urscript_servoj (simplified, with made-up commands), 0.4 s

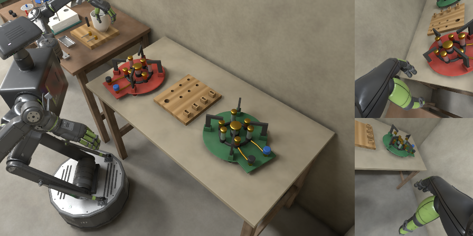R joints 62 107 -22 132 -76 83 -144, 297 -360 1154, 1 0 -100, 100 -1 1, 96, tips 15 -12 123, 21 106 124, 4 106 125, -13 107 122, -28 104 102. L joints 90 119 -65 104 109 -79 -19, 261 557 1101, 1 0 -100, -99 13 -1, 60, tips 15 -9 125, 24 -84 125, 6 -84 125, -10 -40 66, -21 -39 60. Torso joints 406. Base. Camera 690 -1062 2082, -3 65 -76, 100 -3 -6
right: servoj([1.0907, 1.8607, -0.3789, 2.3104, -1.3271, 1.4524, -2.5217])
right: rq_move(0)
right: set_thumb([0.015, -0.012, 0.123])
right: set_index([0.021, 0.106, 0.124])
right: set_middle([0.004, 0.106, 0.125])
right: set_ring([-0.013, 0.107, 0.122])
right: set_little([-0.028, 0.104, 0.102])
left: servoj([1.5708, 2.0711, -1.1393, 1.8180, 1.9057, -1.3732, -0.3326])
left: rq_move(96)
left: set_thumb([0.015, -0.009, 0.125])
left: set_index([0.024, -0.084, 0.125])
left: set_middle([0.006, -0.084, 0.125])
left: set_ring([-0.010, -0.040, 0.066])
left: set_little([-0.021, -0.039, 0.060])
set_torso([0.406])
set_base([0.000, 0.000, 0.0000])

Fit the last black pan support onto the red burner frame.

left: servoj([1.5467, 2.1209, -1.1572, 1.8307, 1.7527, -1.2967, -0.0937])
left: set_ring([-0.010, -0.040, 0.065])
set_base([0.000, 0.000, -0.0002])
